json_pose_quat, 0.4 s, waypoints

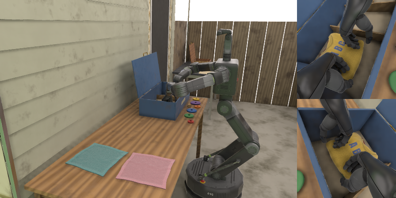R 420 -21 868, -31 0 -95, 78 58 -25, 23, tips 15 29 124, 21 67 125, 4 68 125, -13 67 122, -28 69 109. L 420 98 868, -30 0 -95, -78 57 25, 26, tips 15 -27 125, 21 -67 125, 4 -68 125, -13 -68 121, -28 -70 110. Base. Camera -66 1949 1572, 33 -89 -31, -94 -35 1
{"right": {"position": [0.420, -0.021, 0.868], "rotation": [0.137, -0.454, -0.878, 0.072], "gripper": 0.023, "thumb": [0.015, 0.029, 0.124], "index": [0.021, 0.067, 0.125], "middle": [0.004, 0.068, 0.125], "ring": [-0.013, 0.067, 0.122], "little": [-0.028, 0.069, 0.109]}, "left": {"position": [0.420, 0.098, 0.868], "rotation": [0.136, 0.457, -0.876, -0.073], "gripper": 0.026, "thumb": [0.015, -0.027, 0.125], "index": [0.021, -0.067, 0.125], "middle": [0.004, -0.068, 0.125], "ring": [-0.013, -0.068, 0.121], "little": [-0.028, -0.070, 0.110]}, "base": [0.000, 0.000, 0.000]}

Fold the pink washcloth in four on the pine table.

{"right": {"position": [0.421, -0.021, 0.877], "gripper": 0.027, "thumb": [0.015, 0.026, 0.124], "middle": [0.004, 0.067, 0.125], "ring": [-0.013, 0.068, 0.122], "little": [-0.028, 0.070, 0.109]}, "left": {"position": [0.420, 0.098, 0.876], "thumb": [0.015, -0.026, 0.125], "index": [0.021, -0.067, 0.126]}}
